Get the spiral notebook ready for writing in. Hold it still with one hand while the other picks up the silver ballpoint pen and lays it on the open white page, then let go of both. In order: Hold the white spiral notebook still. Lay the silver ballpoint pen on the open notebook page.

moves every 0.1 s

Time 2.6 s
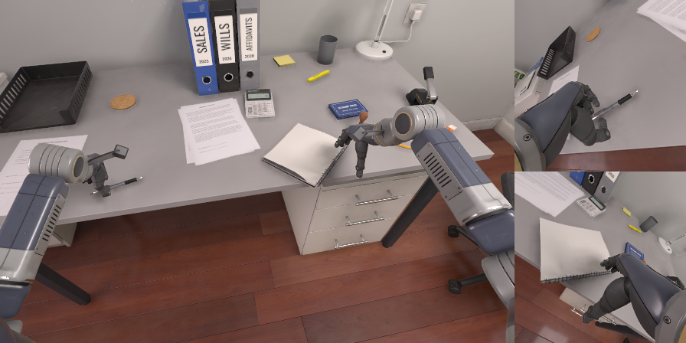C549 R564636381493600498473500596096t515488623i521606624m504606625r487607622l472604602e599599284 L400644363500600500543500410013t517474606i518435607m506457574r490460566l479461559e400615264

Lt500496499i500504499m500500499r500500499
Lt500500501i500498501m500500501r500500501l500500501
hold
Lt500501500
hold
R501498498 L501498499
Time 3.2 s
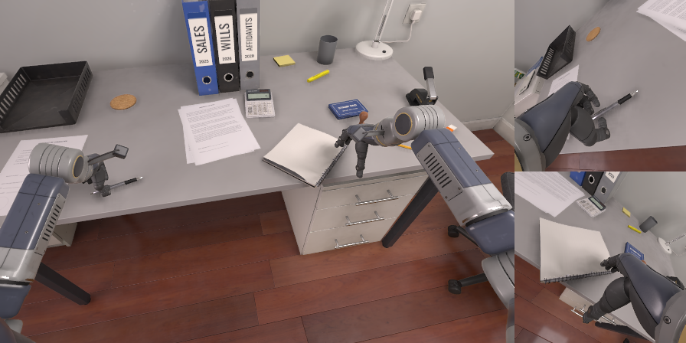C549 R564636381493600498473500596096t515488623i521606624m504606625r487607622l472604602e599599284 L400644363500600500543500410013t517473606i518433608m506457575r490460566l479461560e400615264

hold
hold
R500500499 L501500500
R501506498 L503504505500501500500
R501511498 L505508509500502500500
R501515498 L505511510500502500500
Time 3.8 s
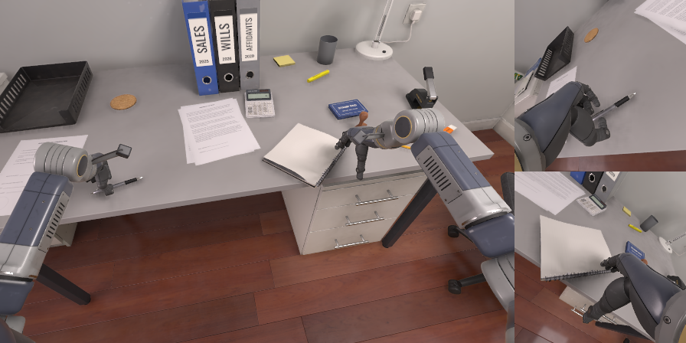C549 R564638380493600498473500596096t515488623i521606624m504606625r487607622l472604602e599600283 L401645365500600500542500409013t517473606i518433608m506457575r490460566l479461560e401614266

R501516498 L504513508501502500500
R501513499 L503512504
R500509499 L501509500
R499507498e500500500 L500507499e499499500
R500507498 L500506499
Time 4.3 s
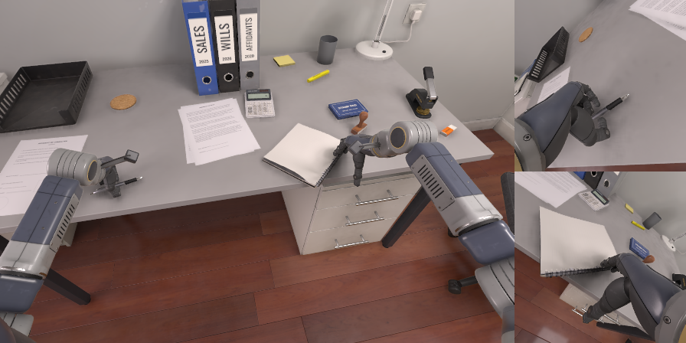C549 R565645380493600499474499596096t515488623i521606624m504607625r487607622l472604602e598603282 L402652368500600500540500408013t517473606i518433608m506457575r490460566l479461560e402615266

L500503499
R500506498
hold
Li499500500
Rm501499501 Lt500496500i500504500
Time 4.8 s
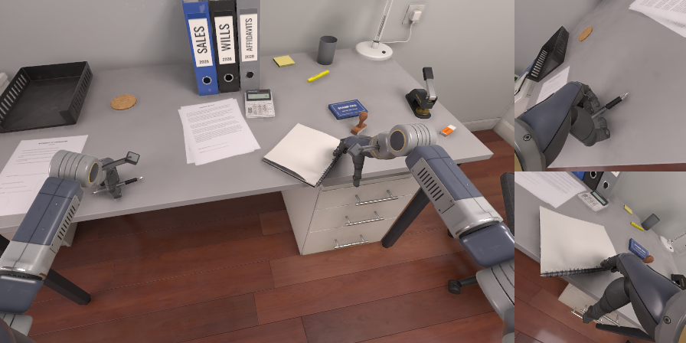C549 R565645381493600501474497596096t515488623i521606624m504607624r487607622l472604602e598603282 L402653368500600501540501408013t517473606i518433607m506457575r490460566l479461560e402615267

Lt500495500i500505500
Rm501499502
R500505498 Li500504500
Li500504500
Lt500499500i500504500
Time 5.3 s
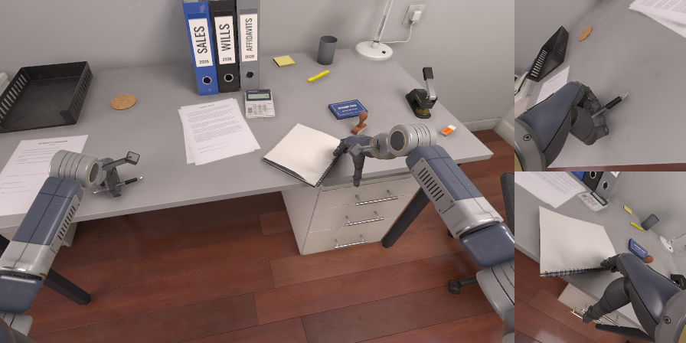C549 R565645381493600501474497596096t515488623i521606624m504606625r487607622l472604602e598603282 L402653368500600501540500408004t517468606i518440607m506457574r490460566l479461560e402615267

Lt500498500i500504500
Lt500497500i500504500
Lt500496500i500504500
Lt500500499i500501499m500500499r500500499l500500499
Lt501498498i501503498m500500497r500500497l500500497
Lt501497498l501500497
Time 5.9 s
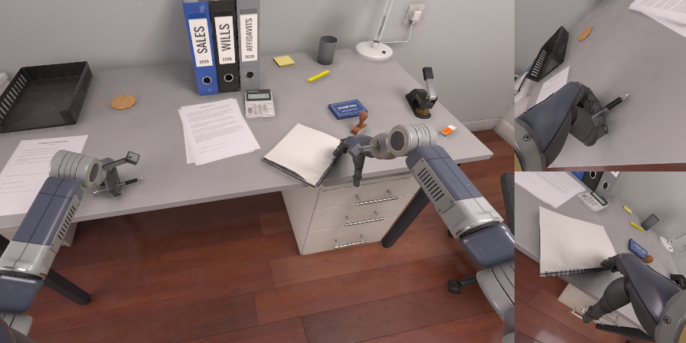C549 R565645381493600501474497596096t515488623i521606624m504606625r487607622l472604602e598603282 L402653368500600501540500408001t518466606i519443607m506457573r490460565l478461558e402615267

Lt501496498m500500497r500500497
Li500503499m500500497r500500497l501499497
Lm500500497r500500497
Lm500500497r500500497
Li501504499m500500497r500500497l500500498
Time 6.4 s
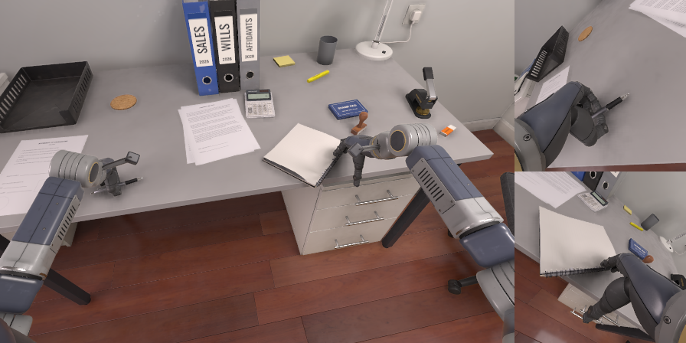C549 R565645381493600501474497596096t515488623i521606624m504606625r487607622l472604602e598603282 L402653368500600501540500408001t518465606i519443607m506457568r490460560l479460555e402615267

L500499500
L500495500t500496499m500500497r500499498l500500498
L501490500500501500500
L504485500
Rm500499500 L507482501499502500500i500504498m500499498r499499499l500499499
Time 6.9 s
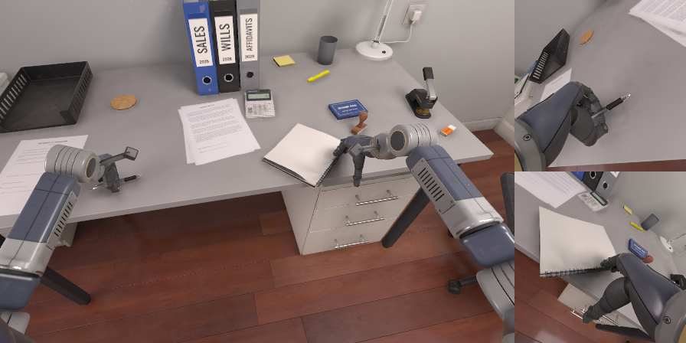C549 R565645381493600501474497596096t515488623i521606624m504606625r487607622l472604602e598603281 L403648368500600500539500408001t517465606i519443608m506457565r490459558l479460553e401614267

L516477503500503500500
L526474504500503500500
L537478507500504500500r500499499e500491519
L547487509500505500500e504493523
L552494510500505500500e510496524
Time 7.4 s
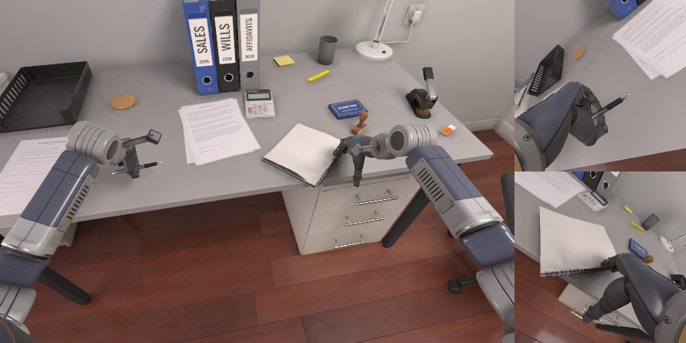C549 R565645381493600501474497596096t515488623i521606624m504607625r487607622l472604602e598603281 L422638372500600500532500405001t517465606i518443608m506456563r490458557l478459552e401610276

Rm501499502 L553498510500504500500e514497525
L553500510500504500500e516496526
L553500509500505500500e517496526
L553500510500505500500e519495527
L552500510500504500500e521493527
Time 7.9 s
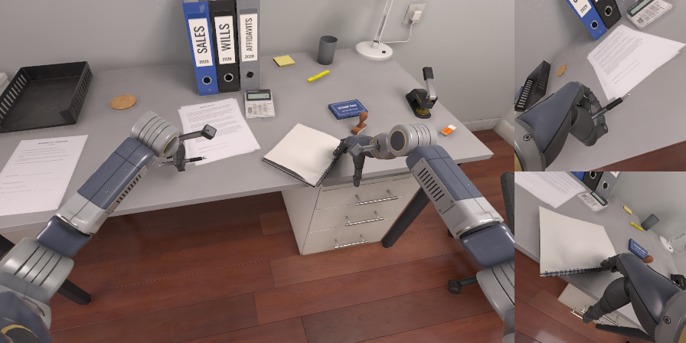C549 R565645381493600501474497596096t515488623i521606624m504606625r487607622l472604602e598603281 L452638378500600500524500403001t517465606i518443608m506456563r490458557l478459552e410608290

Rm500499501 L552500510500504500500e524492527
L552499510500505500500e526491526
L553499510500505500500e528491525
L553499510501504500500e530490524
L552500510501504499500e533489522
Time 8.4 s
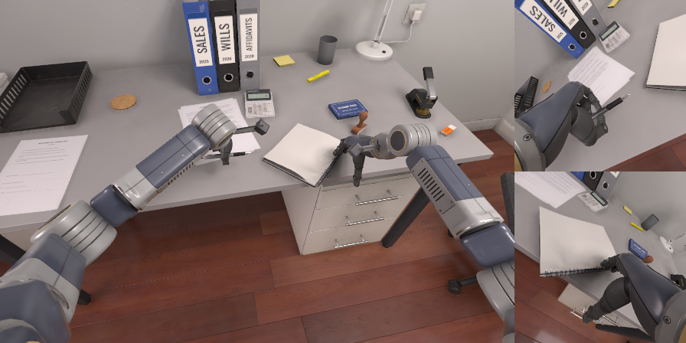C549 R564645381493600501474497596096t515488623i521606624m504606626r487607622l472604602e598603281 L481638383500600500515500401001t517465606i518443608m506456563r490458557l478459552e425603305

L552500510500505499500e535487520
L552500510500505500500e538486519
L552499510501504500500e540485517
L552499510501504500500
L552500510500505500500
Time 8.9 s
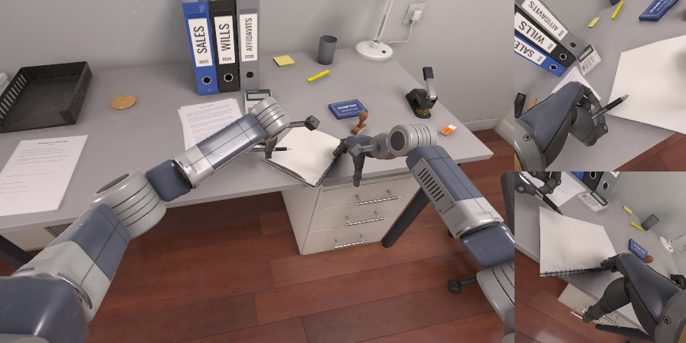C549 R564645381493600501474497596096t515488623i521606624m504606626r487607622l472604602e598603281 L510638389499600500507500400001t517465606i518443608m506456563r490458557l478459552e447595314

Rm500499500 L551503509500505499500
L547506509501504499500
L538512507501504500500
Rm500499501 L528517505501503500500
L516517504501502500500
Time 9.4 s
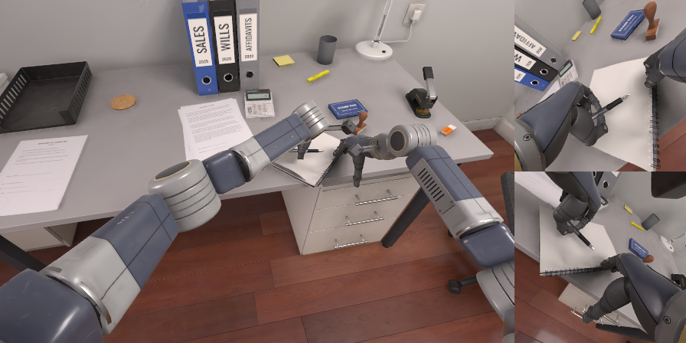C549 R564645380493600501474497596096t515488623i521606624m504606625r487607622l472604602e598603281 L532644393499600500499500400001t517465606i518443608m506456563r490458557l478459552e471587314

L508515502
Rm500500501 L502512500500501499500
L499509500
L498505500
Rm500501501
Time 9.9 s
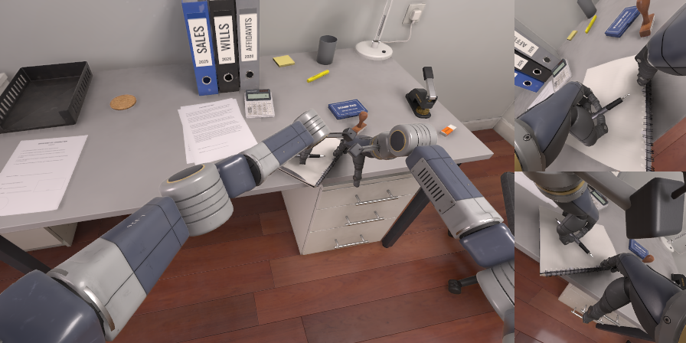C549 R564645381493600501474497596096t515488623i521606624m504606625r487607622l472604602e598603281 L533649394500600500498500400001t517465606i518443608m506456563r490458557l478459552e477587312

hold
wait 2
L498500499
L497501499
hold
Rm500502501
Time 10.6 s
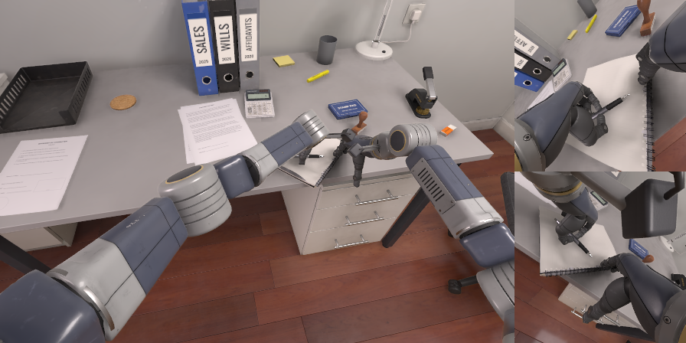C549 R564645381493600501474497596096t515488623i521606624m504606626r487607622l472604602e598603281 L533650394500600500498500400001t517465606i518443608m506456563r490458557l478459552e476588312

hold
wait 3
Lt500498500i500502499
Rm500503500 Lt500501500i500501500
Lt500502500i500498500
Lt500503500i500497500
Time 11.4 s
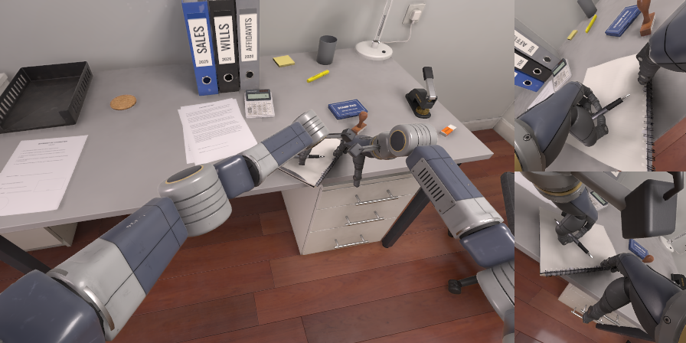C549 R564645381493600501474497596096t515488623i521606624m504606626r487607622l472604602e598603281 L533650394500600500498500400003t517467606i518442608m506456563r490458557l478459552e476588312

Lt500504500i499496500
Lt500507501i499491500m500501503r500500502l500500502
Rm500503499 Lm500500506r500500504l501502503
Lt500503500m500501507r500501503l500502505
Lm500500506r500503504l500501503
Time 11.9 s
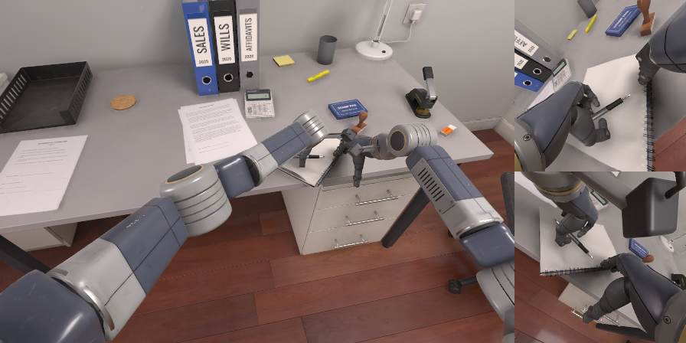C549 R564645380493600501474498596096t515488623i521606624m504606625r487607622l472604602e598603281 L533650394500600500498500400014t517474607i517433608m506456570r490459560l478461556e476588312

Lm500500505r500502504l500500503
L499497499
Rm501503501 L499492499m500500502r500500502
L499486500m500500501r500500502l501500502
L499479499
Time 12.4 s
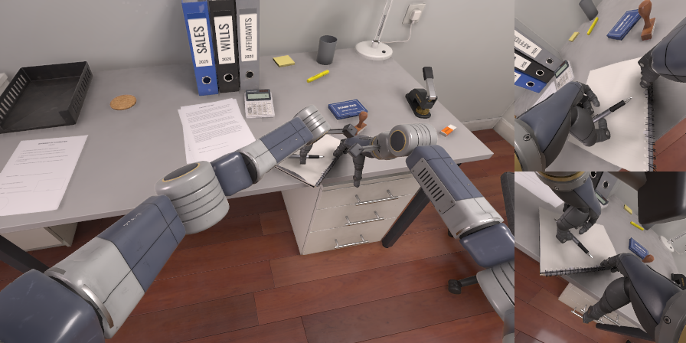C549 R564645380493600501474498596096t515488623i521606624m504606625r487607622l472604602e598603281 L533645394500600500498500400014t517474607i517433608m506456574r490461565l479461559e475587313

R499501499 L498475497
R498496499 L498473495r500499501e490493507
R499487498m500503500 L497475488
R499476497 L495480476
R504472491m500499500 L494485470
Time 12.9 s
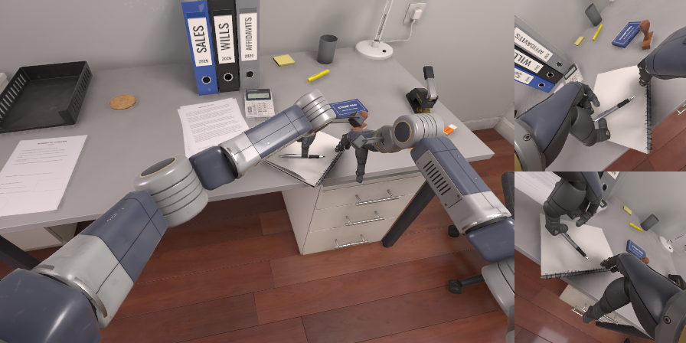C550 R564638379493600499473499596096t515488623i521606624m505609625r487607622l472604602e599601281 L532633386500600500498500400014t517474607i517433608m506456574r490460566l479461559e466587315

R509475481m499498500 L495488471
R513480475m499497500 L497492477
R514486474e513501482 L498496484
R512490478m500499500e511500484 L498498492
R508494484 L498499497
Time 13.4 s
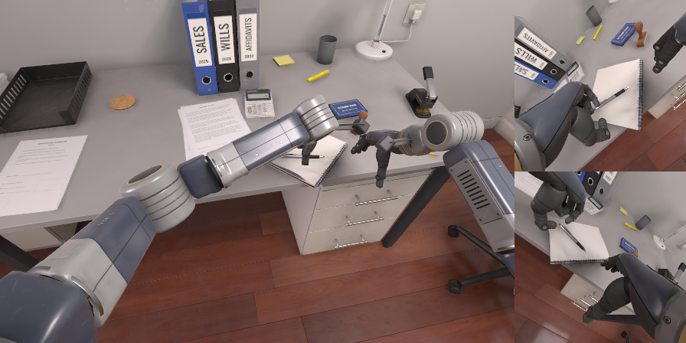C549 R572630367493600499474499596096t515488623i521606624m504606625r487607622l472604602e605601273 L530630377500600500498500400014t517474607i517433608m506456574r490460566l479461559e460591315

R504497490
L499500499
hold
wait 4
R498499499 L500499499
hold
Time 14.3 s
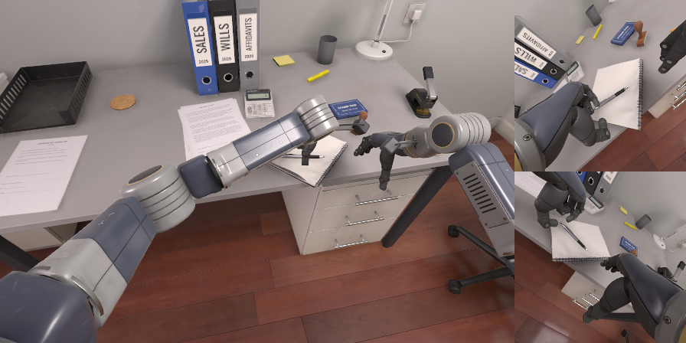C549 R572630366493600498474500596096t515488623i521606624m504606625r487607622l472604602e606602271 L531630377500600500498500400014t517474607i517433608m506456574r490460566l479461559e460591315

hold
hold
hold
hold
hold
